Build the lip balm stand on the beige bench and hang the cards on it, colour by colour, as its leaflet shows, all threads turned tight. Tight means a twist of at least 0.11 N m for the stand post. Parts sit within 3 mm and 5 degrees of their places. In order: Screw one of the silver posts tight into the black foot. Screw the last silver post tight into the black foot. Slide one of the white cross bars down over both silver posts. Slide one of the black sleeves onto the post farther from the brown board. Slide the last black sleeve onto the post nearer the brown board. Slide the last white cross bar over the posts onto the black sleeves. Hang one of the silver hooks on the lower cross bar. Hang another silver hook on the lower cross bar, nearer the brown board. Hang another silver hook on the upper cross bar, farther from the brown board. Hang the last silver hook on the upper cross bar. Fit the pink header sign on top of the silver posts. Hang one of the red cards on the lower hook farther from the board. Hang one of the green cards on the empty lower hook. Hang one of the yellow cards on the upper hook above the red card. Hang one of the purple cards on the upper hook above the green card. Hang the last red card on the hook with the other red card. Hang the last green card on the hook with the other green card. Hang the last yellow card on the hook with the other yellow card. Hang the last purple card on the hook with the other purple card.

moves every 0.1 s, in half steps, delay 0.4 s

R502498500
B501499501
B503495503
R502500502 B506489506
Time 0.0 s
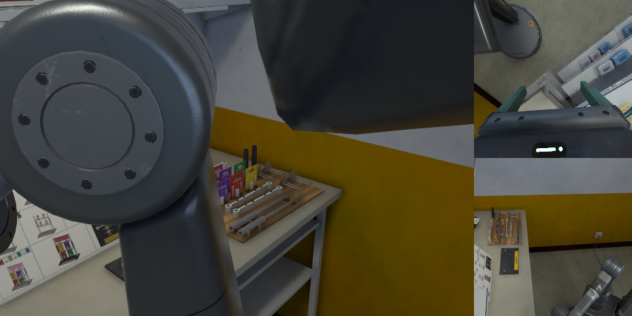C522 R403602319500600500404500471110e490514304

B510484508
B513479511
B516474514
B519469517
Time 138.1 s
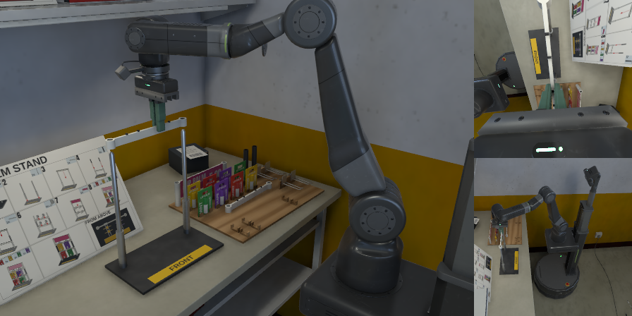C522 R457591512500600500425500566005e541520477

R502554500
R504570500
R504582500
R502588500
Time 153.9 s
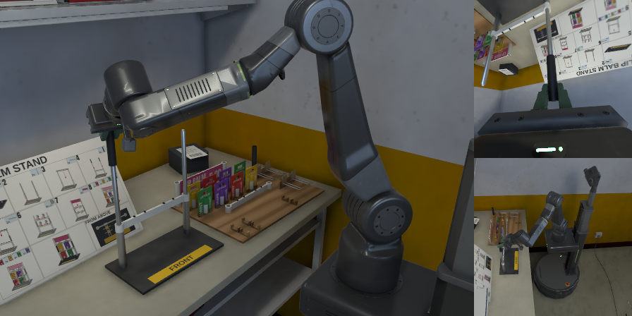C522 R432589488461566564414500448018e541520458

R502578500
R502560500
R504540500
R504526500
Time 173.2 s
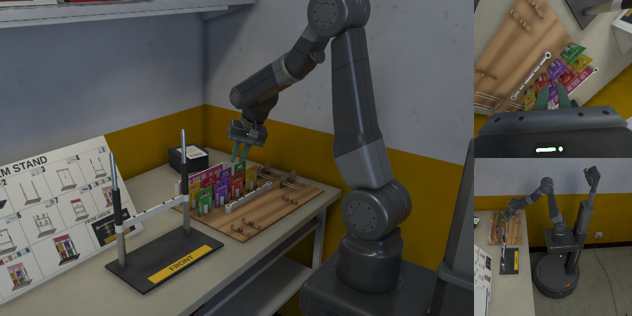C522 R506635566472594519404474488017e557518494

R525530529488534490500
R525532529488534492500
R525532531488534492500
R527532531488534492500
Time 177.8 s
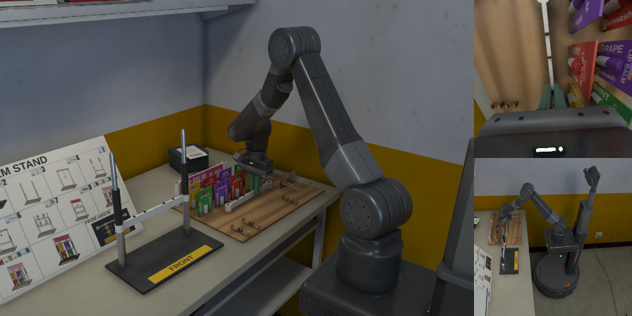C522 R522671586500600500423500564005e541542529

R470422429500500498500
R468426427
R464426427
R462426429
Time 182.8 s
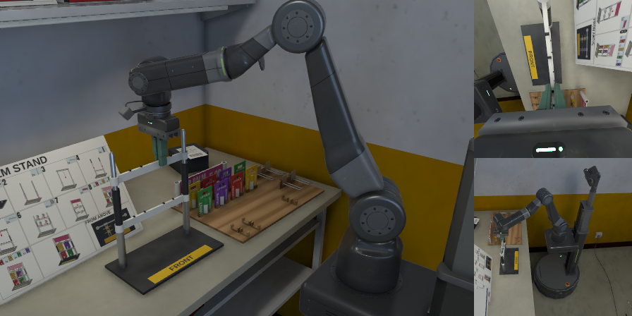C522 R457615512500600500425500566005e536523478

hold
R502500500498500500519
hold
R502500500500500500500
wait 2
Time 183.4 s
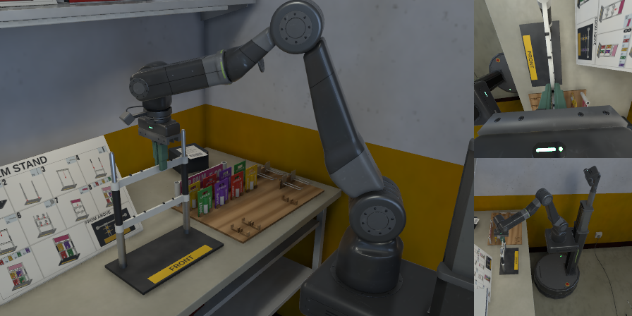C522 R457617512500600500425500566005e535523478

hold
hold
hold
R504486500
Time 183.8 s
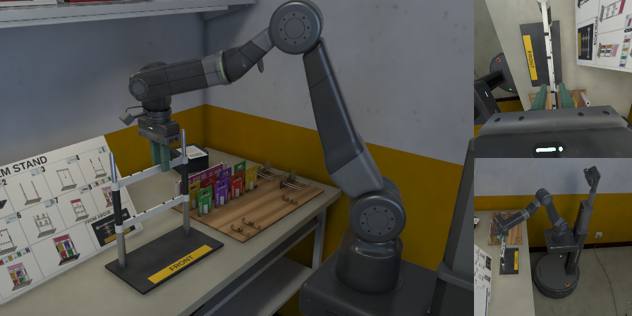C522 R457617512501600500425500566024e535523478

R504470500500500500516
R510448502500496502500
R518430509500490504500
R533422519500482508500
R551424528498474510500
R563428534498468510500
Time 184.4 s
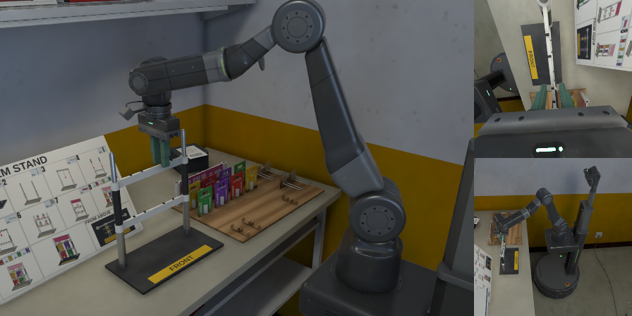C522 R457613512500600500425500566024e536523478

R565438538500466512500
R571458544502466514500
R576476552506468514500
R578496559508470512500
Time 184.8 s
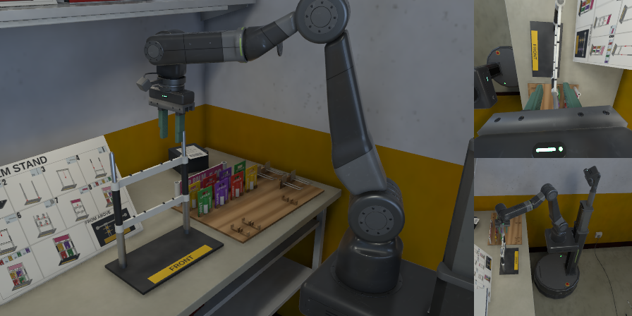C522 R465597517494600498415496553040e547518477

R580510561508470512500
R578522561510472512500
R576528560510474512500
R574536560510476512500
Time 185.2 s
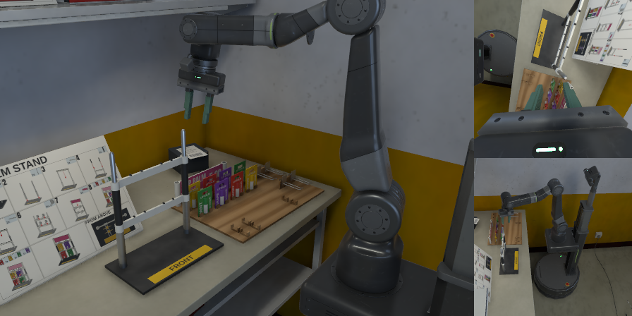C522 R481589528484599498406485530040e563514477

R572540560512478510500
R570546558516478509500
R566550558518478509500
R566554558520478507500
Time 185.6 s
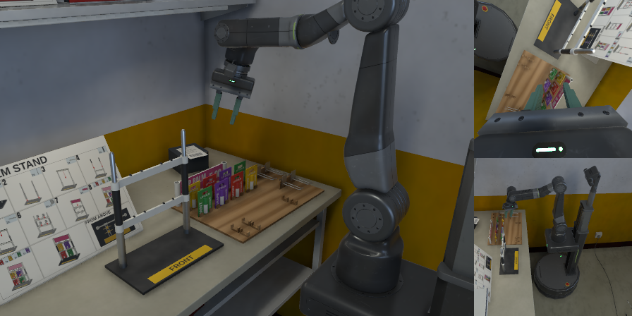C522 R498594542474597500404475508040e572512476

R564558558524478505500
R562560556526478505500
R560560556528478505500
R556560554528480503500
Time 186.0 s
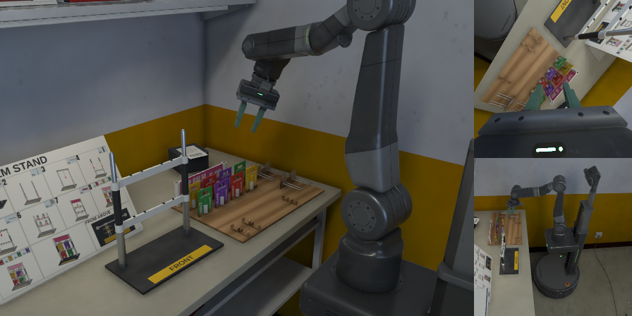C522 R513605555467594505406467488040e575512477

R552558550528482501500
R547554546526482501500
R543550541524484501500
R539546537524486501500
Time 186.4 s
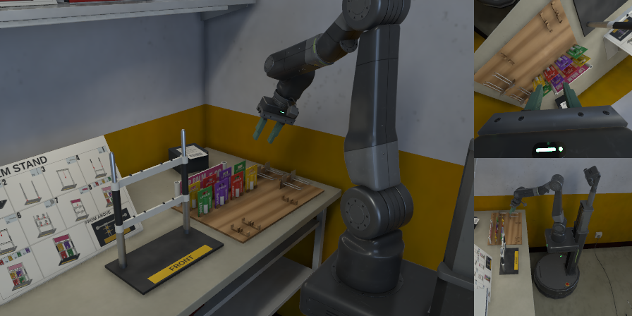C522 R526618568461590517411468467040e574513483

R535542533522486501500
R531540531520486501500
R529538529520488501500
R527536527520490501500
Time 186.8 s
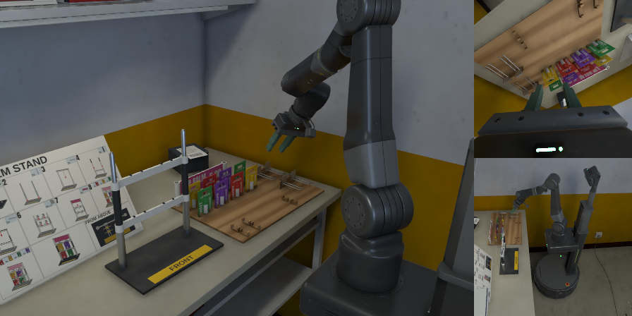C522 R536630578456585528417474450040e573515493

R525534525518490501500
R525532525518488501500
R525532523518488501500
R525534523518490501500
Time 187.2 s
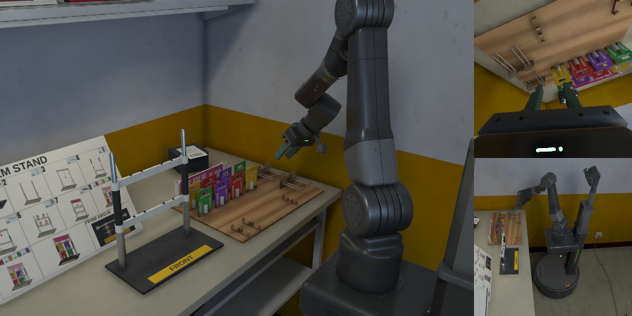C522 R543639585452580537423482439040e574518504

R523534523518490501500
R521530523518490501500
R519526519516490501500
R514518510510494500500
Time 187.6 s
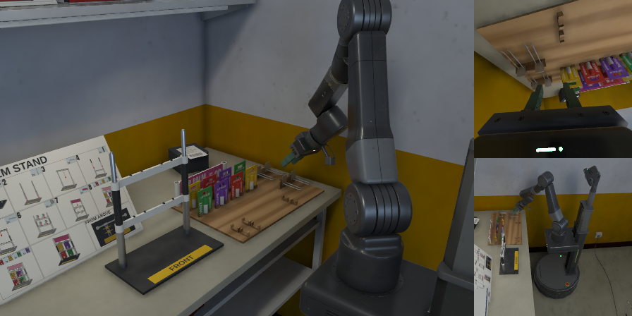C522 R549647591449574543428491431040e577522515

R506508504506498500500
hold
hold
hold
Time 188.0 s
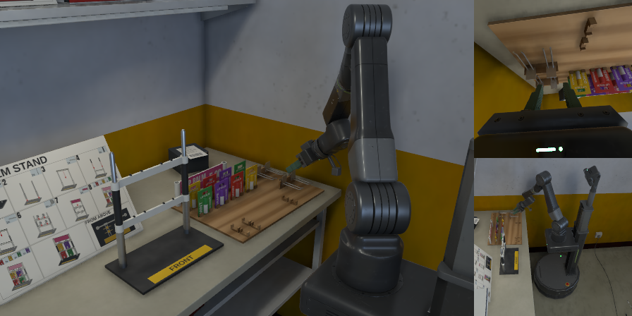C522 R553654596445569548434499425040e582528525

hold
hold
R496500496
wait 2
R500498498
hold
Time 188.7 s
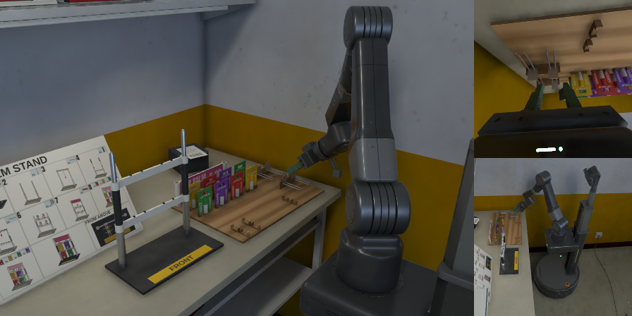C522 R554655597445568549434500425040e583529527

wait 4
R496504502
R492512506500498500500
R486522510
R482528513
R481530515
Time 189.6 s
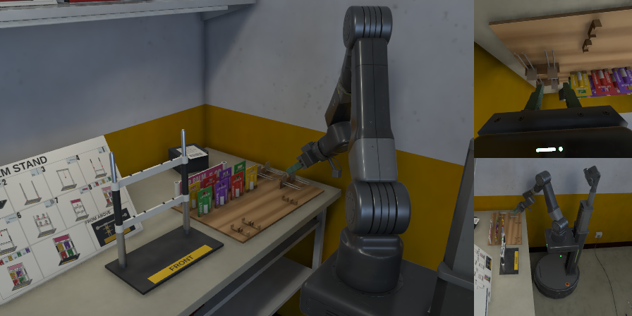C522 R553655596445568549434500425040e583529527

R484528513
R486520512
R490514506
R496506502
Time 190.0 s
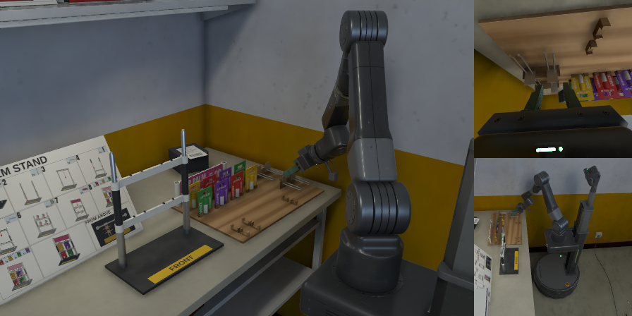C522 R550659599444568548434500424040e582533532

hold
R500498498
R500498498500500500460
hold
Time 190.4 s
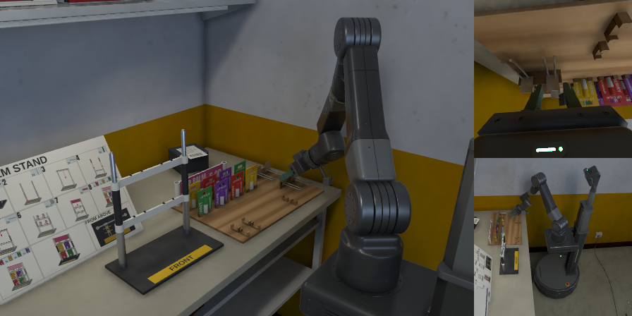C522 R547665602444568548434500424040e580537537

hold
hold
hold
hold
hold
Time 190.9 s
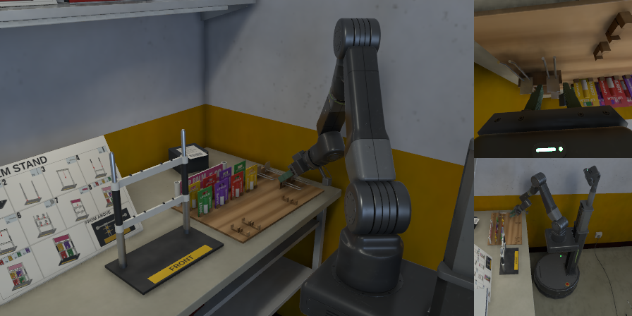C522 R547665602444568548434500424030e580537537

hold
R500486498
R500472496
R496454494
R492438490500500498500
R483426477496500496500
R473424463492500492500
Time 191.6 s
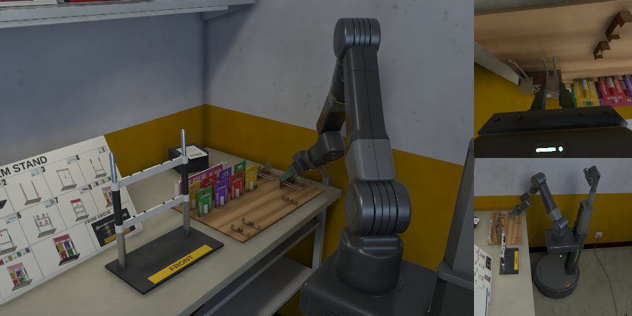C522 R547664602444568548434500424025e580536537

R467428457490500490500
R463434455492500492500
R456442447492500494500
R446448434492500494500
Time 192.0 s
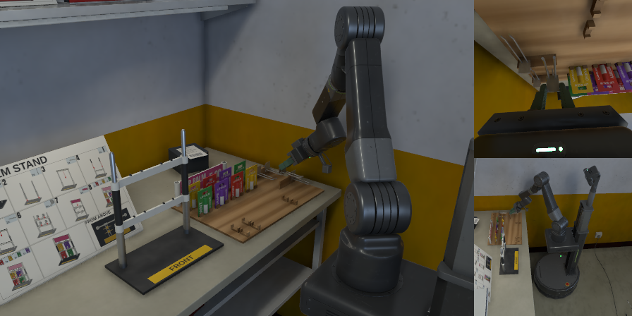C522 R545651600445569547434500425025e578528525

R440456426494500494500
R438464424496500494500
R440472426496500496500
R444478428496500496500
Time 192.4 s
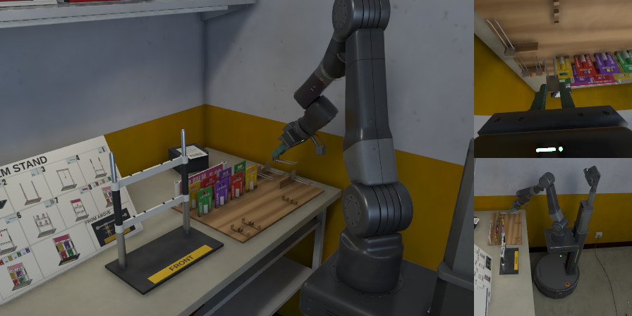C522 R537637590450575543435499424025e573519506

R448482434
R450484438498500498500
R452488442
R456490443498500500500
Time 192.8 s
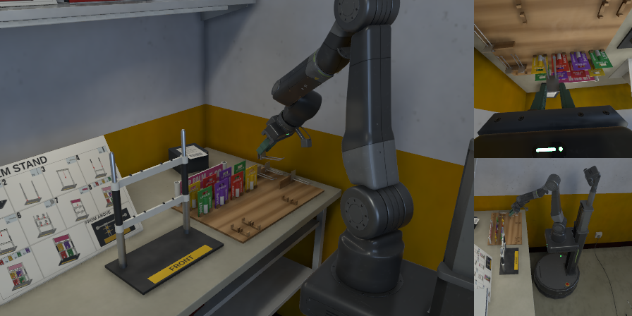C522 R524628573453579540435500424025e571514488

R458490445498500500500
R456490447498500498500
R454490444
R454492442
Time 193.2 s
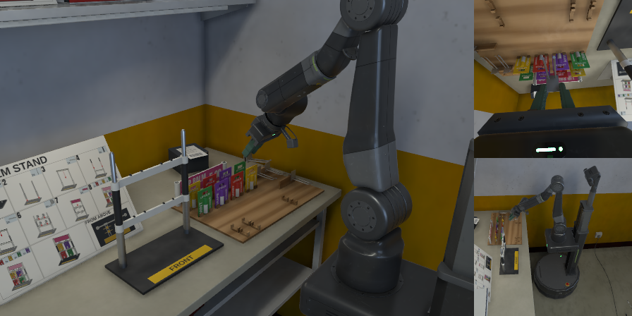C522 R513625560455581539435500424025e572513479

R450494438500500500500
R446496436
R440498432
R436500426
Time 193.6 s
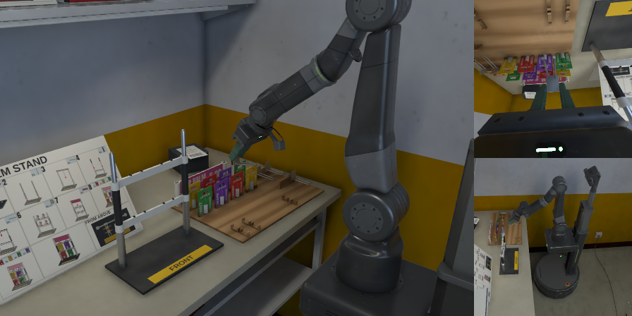C522 R503623547457582538435501424025e573512475

R430504424500500502500
R426506424502500504500
R424512426502500504500
R424516426502500506500
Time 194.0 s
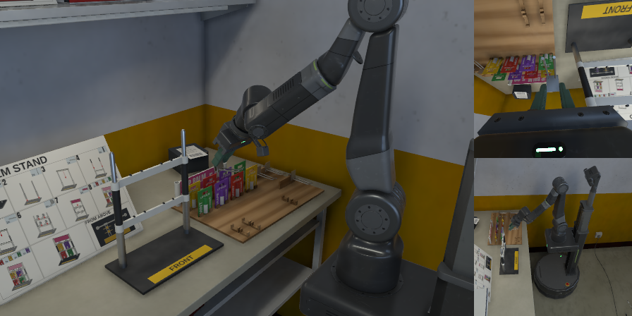C522 R491622533457582538434501424025e572512473

R424520430504500508500
R424524434506500508500
R424530438506500510500
R428532444508500510500
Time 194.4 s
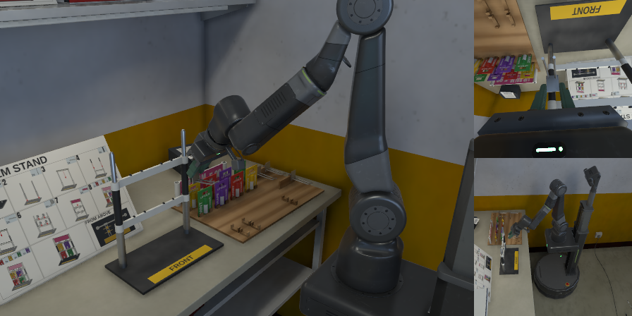C522 R475623516456580540434501425025e563513471

R443530456506500510500
R459524471504500508500
R476514485504500506500
R490506494
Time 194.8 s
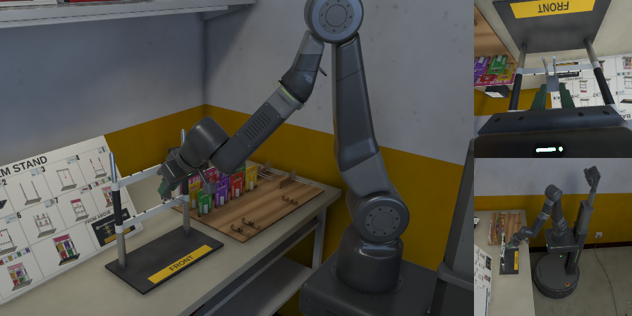C522 R458629501451576544434501425025e548517469

R498500500
hold
hold
hold
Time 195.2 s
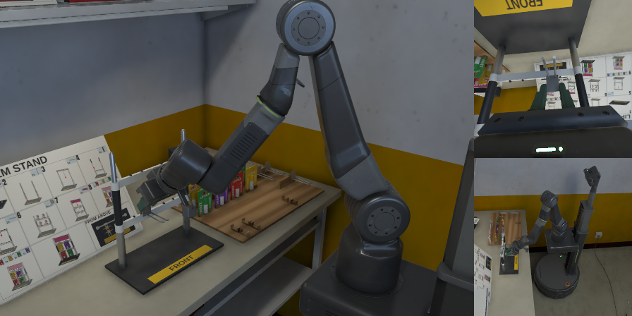C522 R448634493447571547434500425025e536522467

R502498500
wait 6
R504498502
R506498504
hold
hold
hold
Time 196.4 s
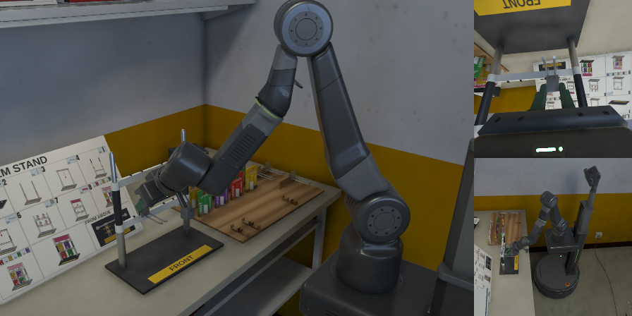C522 R448634493447571547434500425025e536522467

R498502504
R496506508
R492508512
R490508512500498500500
R490506512
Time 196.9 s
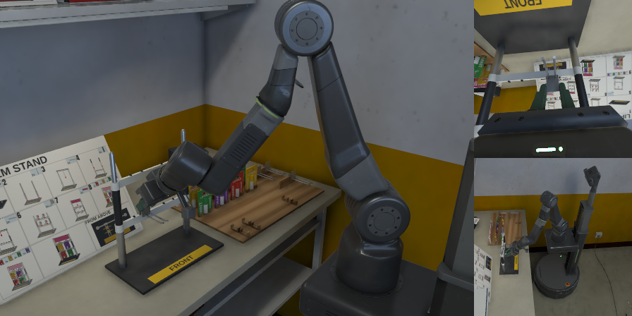C522 R448634493447571547434500425025e536522467

R492502510
R492500510
R492500510
R494502508
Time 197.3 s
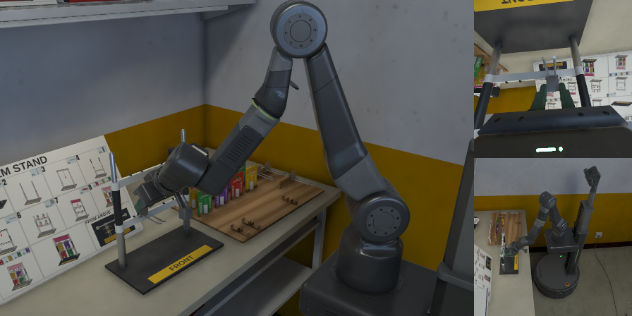C522 R446636495447571547434500425025e533524468

R496506506
R498510504
R498516504
R500522502
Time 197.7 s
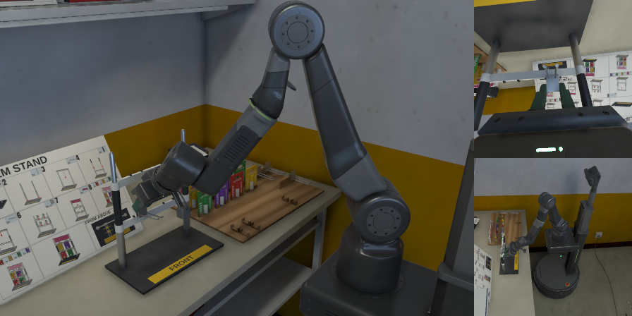C522 R445636497447571546434500425025e532524469

R500528502
R500532502
R500534504
R498534504
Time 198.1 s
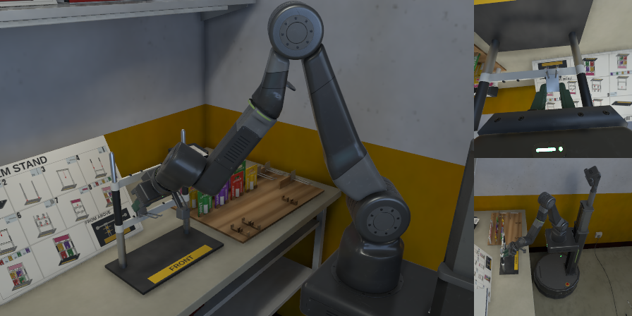C522 R445636497446570547434500425025e532524469

hold
hold
R498514504504500504500
R500510502510500510500
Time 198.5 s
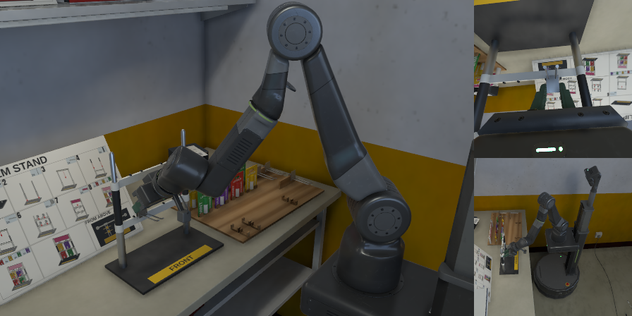C522 R445637496445569548434500425026e531525469

R502504500512500512500
R502498498512500514500
R504492496514500514500
R506488494514498514500
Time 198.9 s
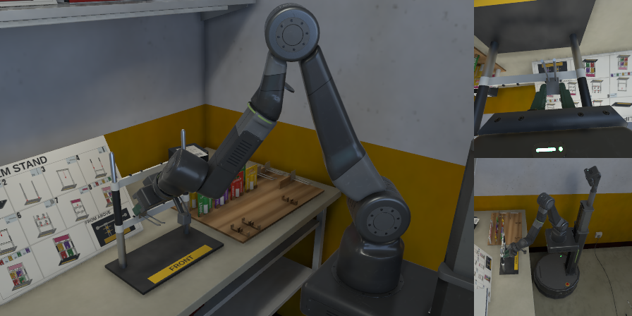C522 R445638496444567549434500425025e530525470

R504490496508498510500
R502492500504500504500
R502490500
R504488498
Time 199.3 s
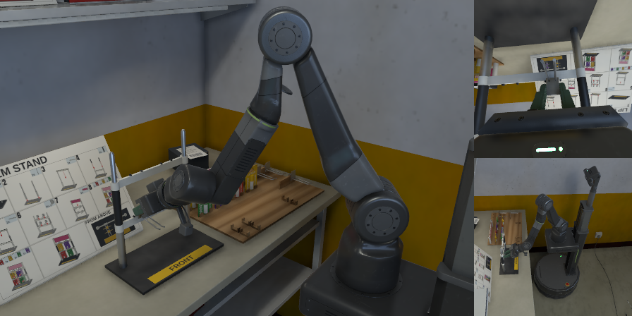C522 R445638496438556555434500425025e528527470

R506490496
R510494494
hold
R504498498
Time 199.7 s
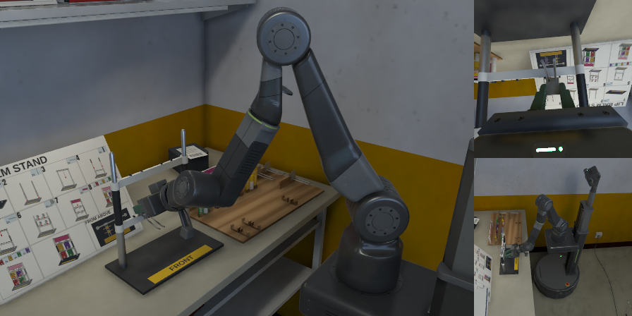C522 R446636495435551557435501424025e527527469

hold
hold
hold
hold
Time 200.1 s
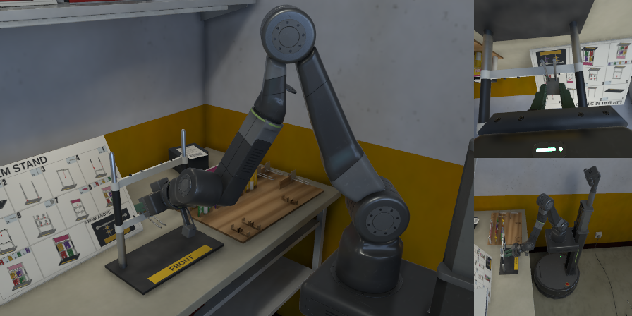C522 R447635494435551557435501424025e529526469

hold
R500504502494500494500
R498508504488500490500
R498506506486500488500
R498506504486500486500
R498508504486500486500
R498506504488500488500
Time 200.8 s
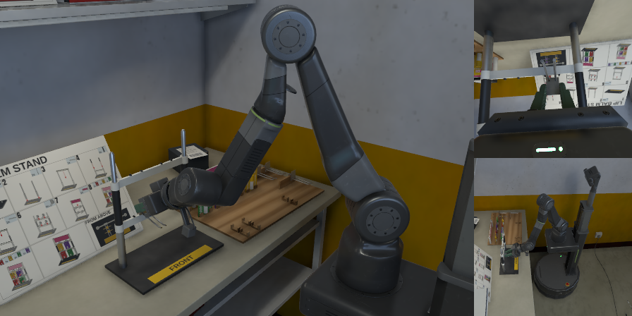C522 R447635494436553556435501424025e529526469

R498504506494500492500
R494502508
R494502508
R498500506
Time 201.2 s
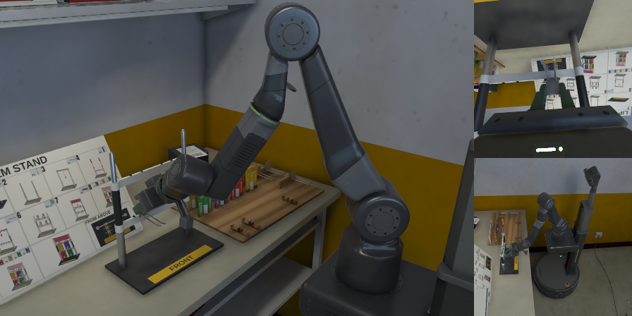C522 R446637495442565550435500424025e531525469

R500500502
R502502502
R502506500
R504508500
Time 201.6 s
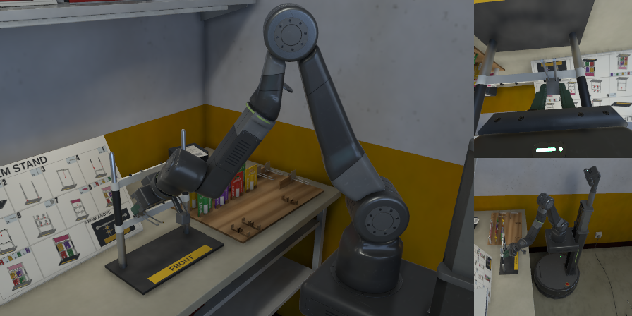C522 R444638497445568548435500424025e530525470

R504512500
R504514500
R504512498
R504510498498500500500
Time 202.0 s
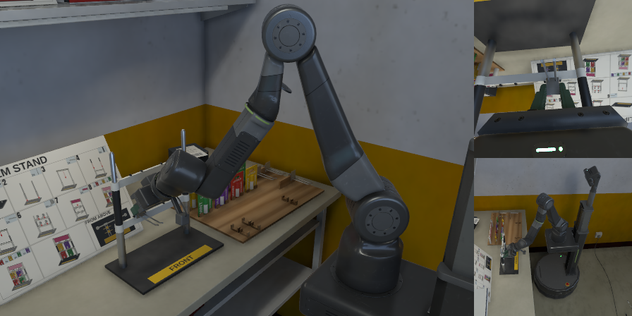C522 R444639497445568548435500424025e529526470

hold
hold
R504500498
R502488498498500498500
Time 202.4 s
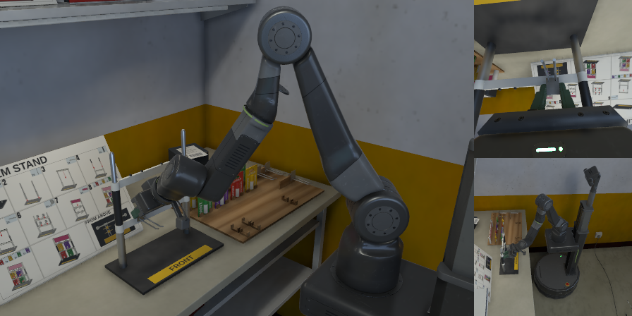C522 R444641497444567549434500425025e528527470

R502482498
R504480498
R504482500
R504480500
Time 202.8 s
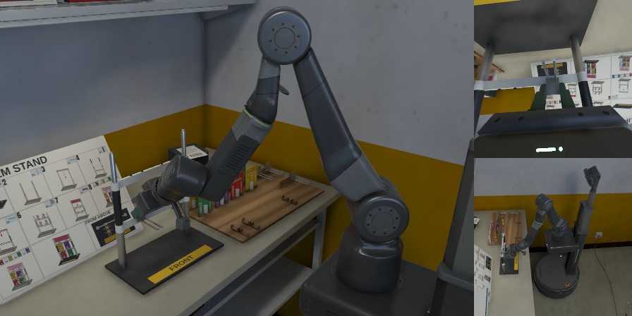C522 R444641497444568548434500425025e528527470

R506484496
R508492492
hold
R504500500500502500500
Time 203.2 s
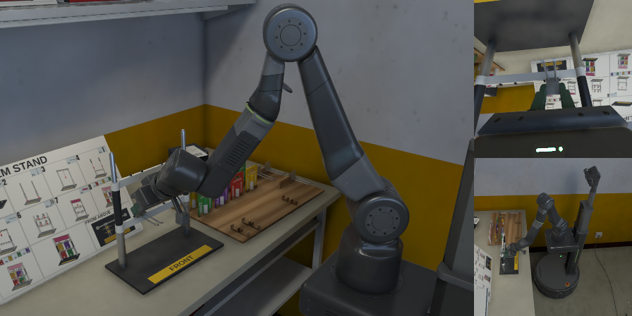C522 R444638497445568548434500425025e531525470

hold
R502498500
hold
hold
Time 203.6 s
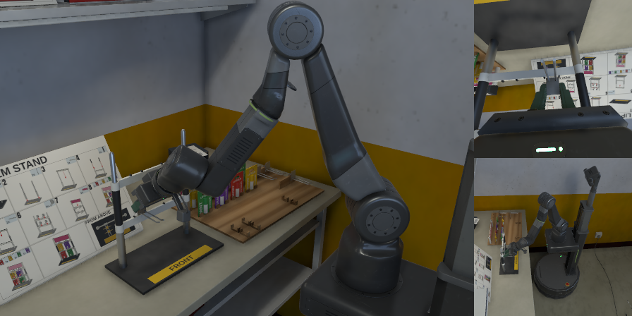C522 R445636496445568548434500425025e532524469

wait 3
R502506502498498498500
R502514504496498496500
R498512506
R494504506
